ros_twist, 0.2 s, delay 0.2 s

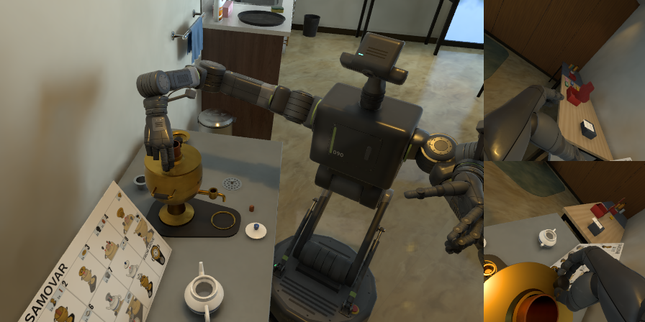R 496 -422 286, 0 -1 -100, 67 74 -1, 20, tips 15 30 124, 23 64 124, 7 66 125, -10 40 60, -21 40 54. L 492 242 465, 73 -64 -24, -66 -75 -1, 96, tips 15 12 123, 21 -106 124, 4 -106 125, -13 -107 122, -28 -104 102. Base. Camera 1093 185 921, -69 -41 -60, -55 83 6

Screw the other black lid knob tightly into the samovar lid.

right_twist: {linear: {x: 0.001, y: -0.003, z: -0.005}, angular: {x: -0.01, y: -0.02, z: -1.80}}
right_gripper: {position: 0.005}
right_thumb: {thumb_x: 0.000, thumb_y: 0.000, thumb_z: 0.000}
right_index: {index_x: 0.000, index_y: 0.000, index_z: 0.000}
right_middle: {middle_x: 0.000, middle_y: 0.000, middle_z: 0.000}
right_ring: {ring_x: 0.000, ring_y: 0.000, ring_z: 0.000}
right_little: {little_x: 0.000, little_y: 0.000, little_z: 0.000}
left_twist: {linear: {x: 0.002, y: 0.000, z: -0.001}, angular: {x: 0.00, y: 0.00, z: 0.00}}
left_gripper: {position: 0.096}
left_thumb: {thumb_x: 0.000, thumb_y: 0.000, thumb_z: 0.000}
left_index: {index_x: 0.000, index_y: 0.000, index_z: 0.000}
left_middle: {middle_x: 0.000, middle_y: 0.000, middle_z: 0.000}
left_ring: {ring_x: 0.000, ring_y: 0.000, ring_z: 0.000}
left_little: {little_x: 0.000, little_y: 0.000, little_z: 0.000}
cmd_vel: {linear: {x: 0.000, y: 0.000}, angular: {z: 0.00}}
